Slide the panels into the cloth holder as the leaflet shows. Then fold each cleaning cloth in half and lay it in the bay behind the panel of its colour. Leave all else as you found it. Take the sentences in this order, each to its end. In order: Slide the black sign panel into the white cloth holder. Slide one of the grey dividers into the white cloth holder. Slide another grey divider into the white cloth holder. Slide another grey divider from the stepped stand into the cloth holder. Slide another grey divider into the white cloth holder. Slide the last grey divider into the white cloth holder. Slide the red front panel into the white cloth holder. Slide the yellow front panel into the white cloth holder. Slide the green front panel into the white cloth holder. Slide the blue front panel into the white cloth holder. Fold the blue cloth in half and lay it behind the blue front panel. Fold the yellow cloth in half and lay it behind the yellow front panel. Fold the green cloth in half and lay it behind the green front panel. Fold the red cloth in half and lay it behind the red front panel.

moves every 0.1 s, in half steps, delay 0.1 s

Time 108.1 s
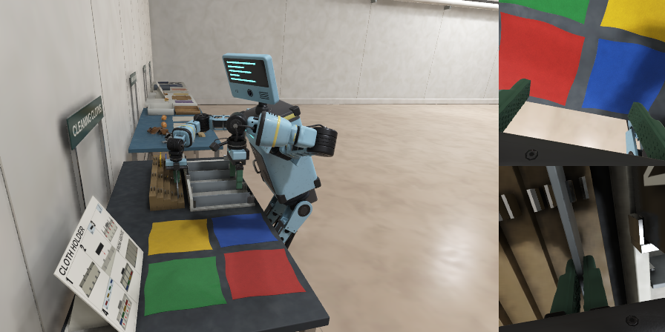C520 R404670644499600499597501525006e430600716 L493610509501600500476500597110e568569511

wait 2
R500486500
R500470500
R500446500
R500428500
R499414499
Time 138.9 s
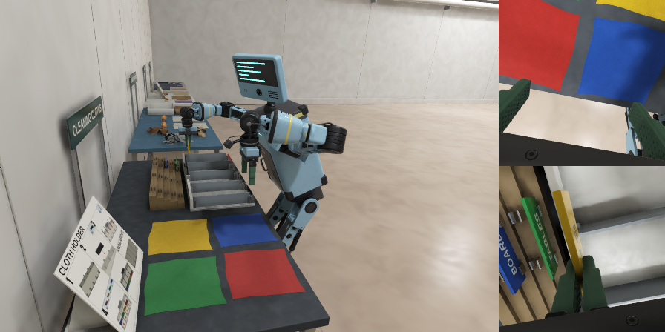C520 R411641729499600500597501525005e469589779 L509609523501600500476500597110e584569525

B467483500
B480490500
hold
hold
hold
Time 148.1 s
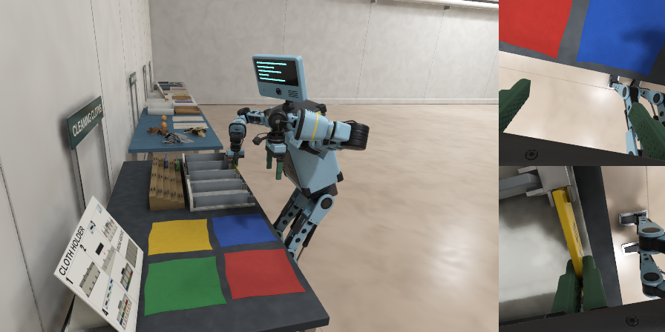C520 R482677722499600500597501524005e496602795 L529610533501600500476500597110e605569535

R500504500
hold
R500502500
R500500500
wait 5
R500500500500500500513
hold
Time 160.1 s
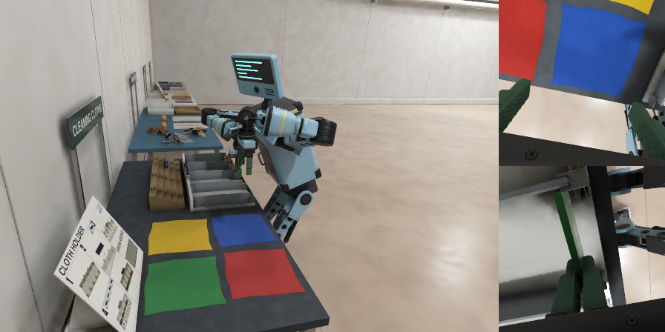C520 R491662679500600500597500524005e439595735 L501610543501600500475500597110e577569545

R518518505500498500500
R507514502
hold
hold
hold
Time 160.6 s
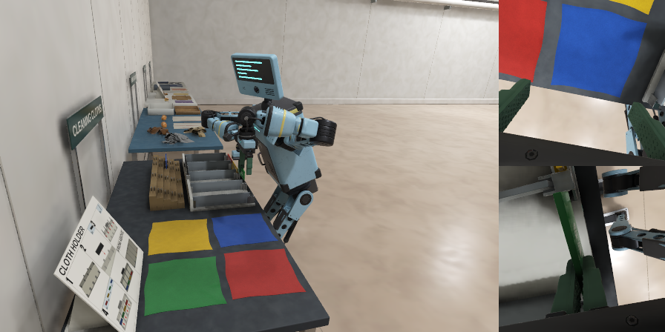C520 R494665680500600500597500525005e439597733 L501610543501600500475500597110e577569545

R499502499499502501500
R499506499
R500508500
R500508500
R501506499
R501504499
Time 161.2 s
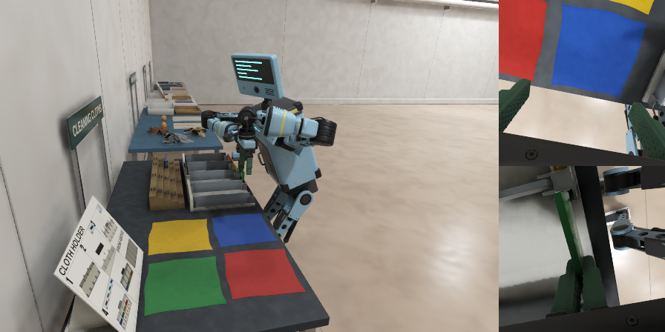C520 R493667680499600499597501524005e439599732 L501610543501600500475500597110e577569545

R500504500
hold
R500502500
R500502500
R500504500
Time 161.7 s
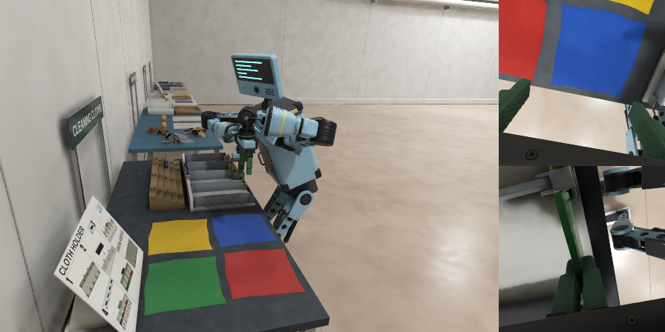C520 R493668680499600499597501524005e439599732 L501610543501600500475500597110e577569545

R500504500
R500504500
R500504500
R500504500
R500506500
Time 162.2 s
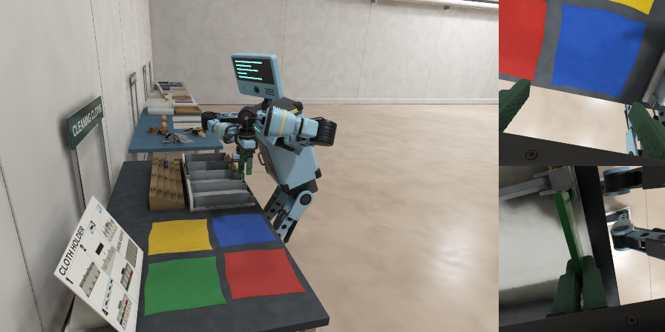C520 R493669680499600499597501524005e439600732 L501610543501600500475500597110e577569545

R500508500
R500510500
R500510500
R500510500
R500510500
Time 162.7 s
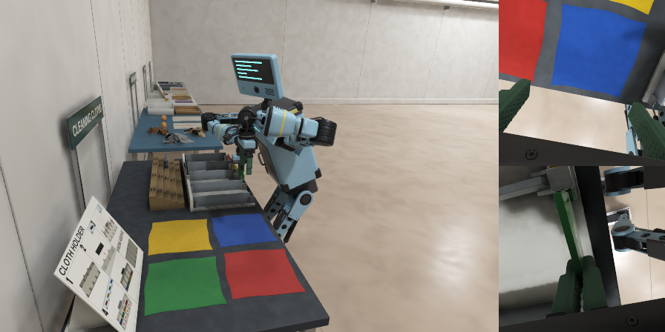C520 R493672680499600499597501524005e439602732 L501610543501600500475500597110e577569545

R500512500
R500512500
R500510500
R500510500e500500497
R500510500
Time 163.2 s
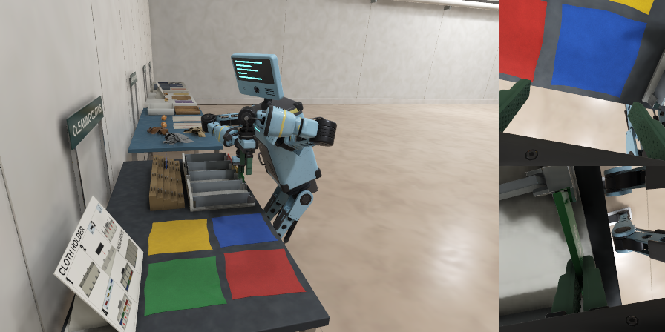C520 R493675680499600499597501525005e439604732 L501610543501600500475500597110e577569545

R500510500
R500510500
R500508500
R500506500
R500504500
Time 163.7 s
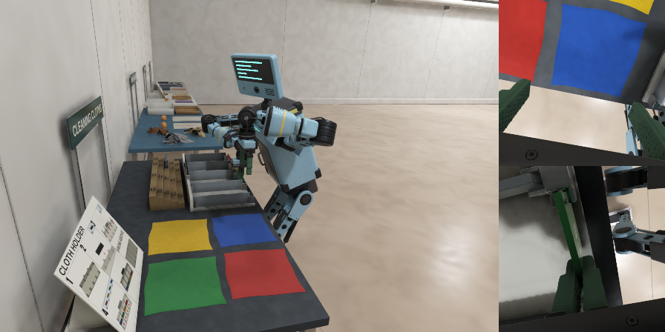C520 R493677680499600499597501524005e439605732 L501610543501600500475500597110e577569545

R500504500
hold
R500502500
R500500500
hold
hold
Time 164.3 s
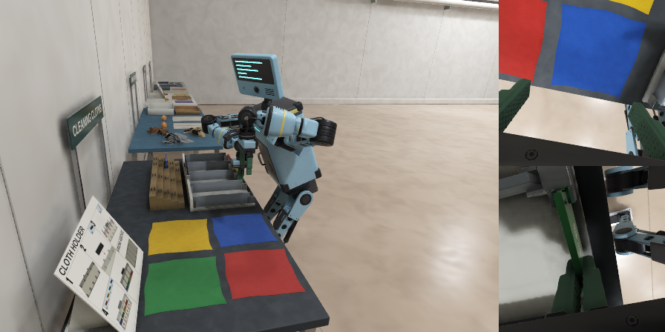C520 R493678680499600499597501524005e439606732 L501610543501600500475500597110e577569545

hold
hold
hold
R500500500500500500513
hold
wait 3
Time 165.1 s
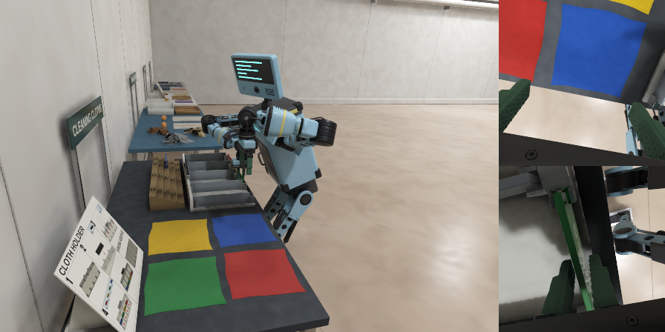C520 R493678680499600499597501524018e439606732 L501610543501600500475500597110e577569545

hold
R500488500
R500474500
R500454500
R499438501
R487430504
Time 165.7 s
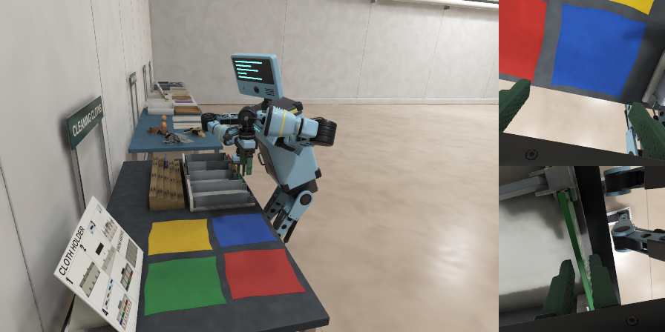C520 R493668680499600499597501524018e439599733 L501610543501600500475500597110e577569545

R472434508
R452450513
R436466520
R429476521e502476578
R426480521e507478574
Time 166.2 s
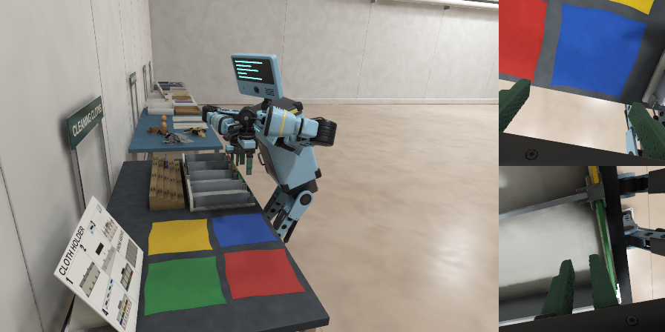C520 R480655684499600499597501525018e439590749 L501610543501600500475500597110e577569545

R427480522
R426480521
R426480521
R424480522
R427480522
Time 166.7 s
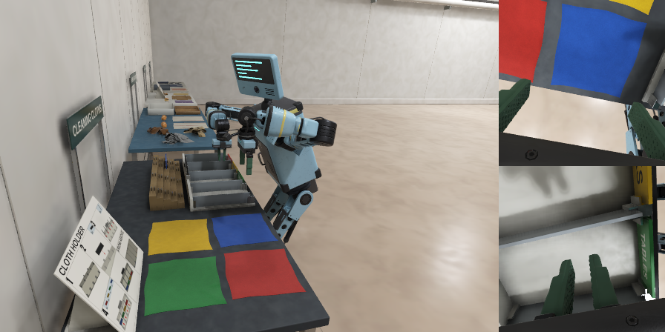C520 R459650690500600499597501525018e442587765 L501610543501600500475500597110e577569545

R427480522
R426482521
R424484522e511492526
R424486522e509490521
R424488522
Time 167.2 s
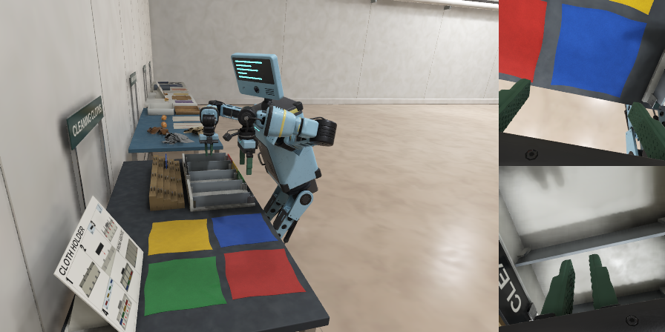C520 R437644697500600499597501525018e445586774 L501610543501600500475500597110e577569545

R424492522
R424494522
R424498522
R423500521
R424504522
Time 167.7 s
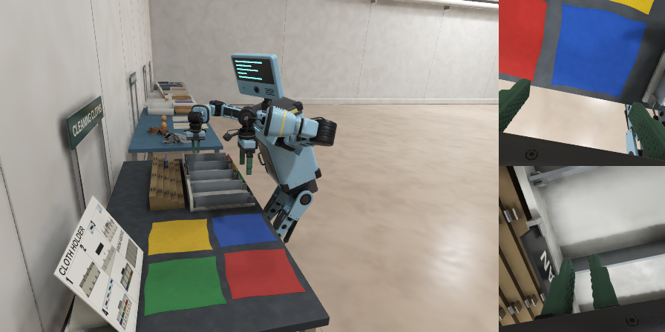C520 R418643703500600499597501525018e446587775 L501610543501600500475500597110e577569545

R424506522
R423506523
R424506522
R424508522
R424506522e489498471
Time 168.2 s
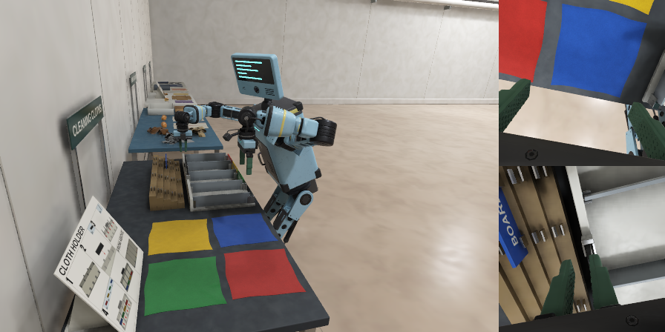C520 R397645709500600499597501525018e444590771 L501610543501600500475500597110e577569545

R424506522
R424506522
R424512522
R426516521
R442536517
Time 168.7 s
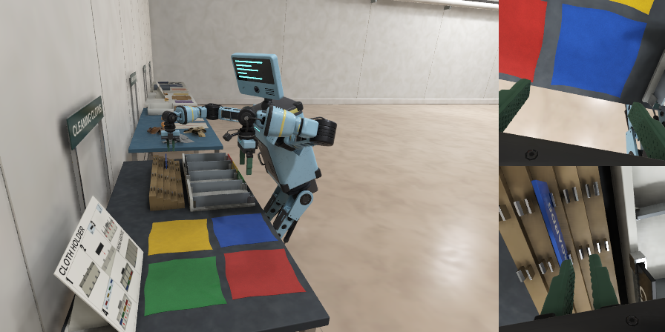C520 R375649716500600499597501525018e440592760 L501610543501600500475500597110e577568545

R459556512
R480570505
R493570501
R499554499
R501534499
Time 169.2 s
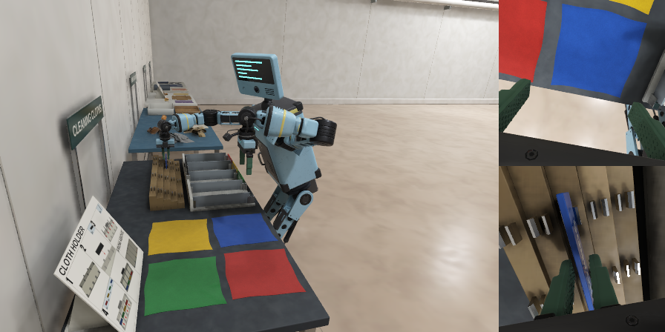C520 R371665717499600499597501525018e439600753 L501610543501600500475500597110e577569545

R500516500
hold
hold
hold
R500500500500500500482
hold
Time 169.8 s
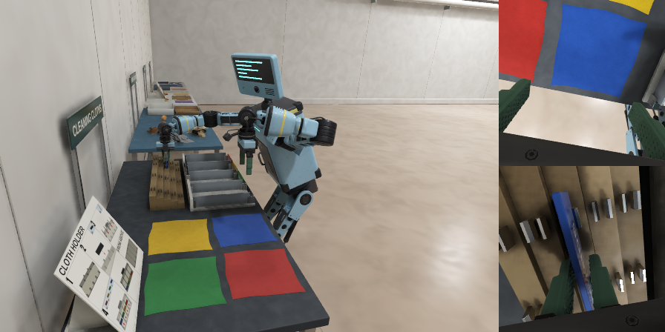C520 R371666717499600499597501524016e439601753 L501610543501600500475500597110e577568545

hold
hold
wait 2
R500486500
R500470500
R500446500
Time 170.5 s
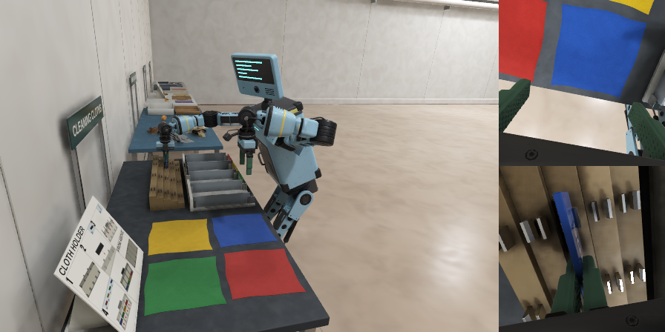C520 R371664717499600499597501525005e439600754 L501610543501600500475500597110e577568545

R501426499
R506414497
R516418491
R539438477
R560462465
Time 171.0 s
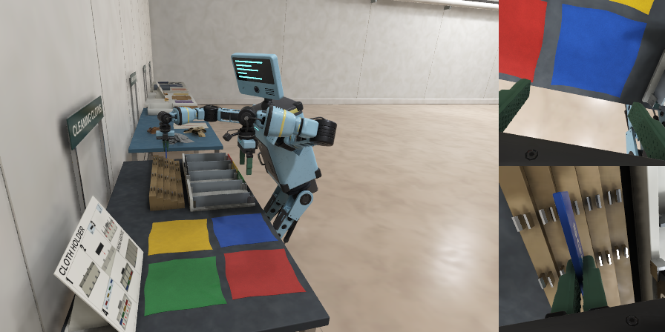C520 R374644716499600499597501524005e440590758 L501610543501600500475500597110e577568545

R573482461
R578494457e508486528
R580500454
R580502454
R580500454
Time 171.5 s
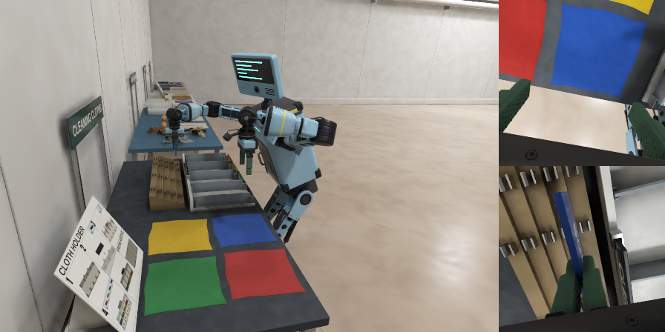C520 R394641704499600499597501525005e442587765 L501610543501600500475500597110e577568545

R579500455
R579500455
R579500455
R578500454
R578502454e495490477
